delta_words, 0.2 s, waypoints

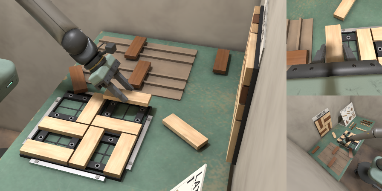R -57 698 858, 66 72 -19, -28 1 -96, 45. Camera 765, 0 64 77, 100 1 0

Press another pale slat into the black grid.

R left 1 down 7 near 1 tipaway 0 close 10
